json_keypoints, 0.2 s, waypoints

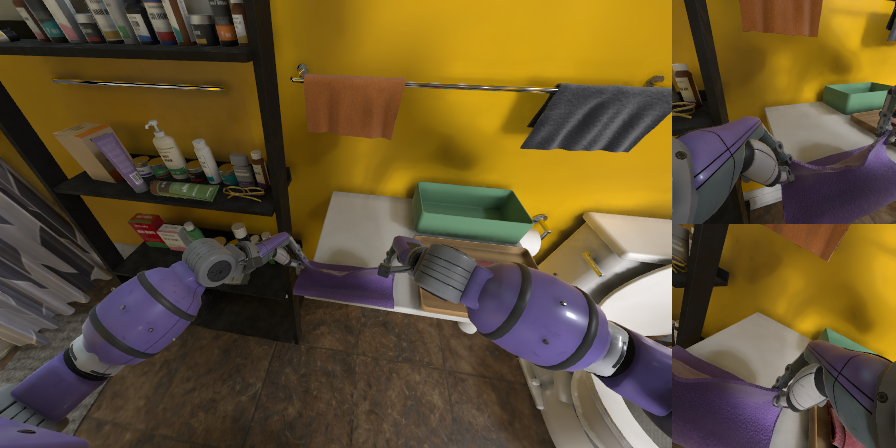R 509 -69 71, 10 17 -98, 99 0 11, 0, tips 17 40 125, 26 52 126, 4 46 125, -10 43 56. L 494 154 62, 9 -56 -83, -99 0 -11, 0, tips 16 -40 126, 27 -49 125, 8 -48 126, -10 -43 55. Base. Head 9 45. Camera 174 13 534, 70 11 -70, 16 -99 0
{"right": {"points": [496.2, -88.5, 188.3, 498.7, -68.5, 69.6, 518.6, -68.5, 71.7], "thumb": [16.9, 39.5, 125.5], "index": [25.7, 51.8, 126.2], "middle": [4.0, 46.4, 125.1], "ring": [-9.9, 42.8, 55.7]}, "left": {"points": [483.1, 220.8, 160.8, 483.8, 154.0, 60.5, 503.7, 154.1, 62.7], "thumb": [16.2, -40.1, 125.6], "index": [26.6, -49.1, 125.4], "middle": [7.8, -47.9, 125.5], "ring": [-9.9, -42.7, 55.4]}, "base": [0.0, 0.0, 0.000], "head": [0.161, 0.779]}

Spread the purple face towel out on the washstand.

{"right": {"points": [473.1, -92.3, 198.8, 484.5, -68.7, 81.2, 504.1, -68.6, 84.9], "thumb": [17.1, 62.3, 116.3], "index": [21.3, 40.3, 121.8], "middle": [5.0, 38.2, 119.9], "ring": [-9.9, 42.9, 56.5]}, "left": {"points": [465.6, 221.0, 168.6, 473.4, 153.6, 69.1, 493.1, 153.7, 72.6], "thumb": [17.4, -63.4, 116.6], "index": [21.0, -38.3, 121.1], "middle": [5.1, -39.2, 120.0], "ring": [-9.9, -42.8, 55.3]}, "base": [0.2, -0.3, 0.000], "head": [0.163, 0.779]}
